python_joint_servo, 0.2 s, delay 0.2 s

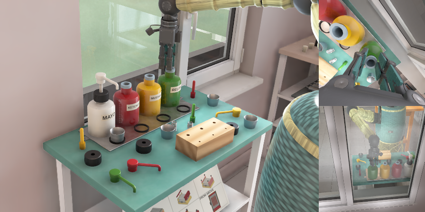R joints 124 23 49 74 -52 -77 -7, 895 -151 173, 0 0 -100, 67 -74 0, 31. Torso joints 453. Camera -298 719 751, 72 -51 -46, -56 -83 5
arm.servo_j([2.161, 0.399, 0.851, 1.293, -0.912, -1.335, -0.121])
arm.gripper.move(0.031)
torso.move(0.453)

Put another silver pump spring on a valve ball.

arm.servo_j([2.232, 0.449, 0.871, 1.464, -0.930, -1.322, -0.083])
arm.gripper.move(0.034)
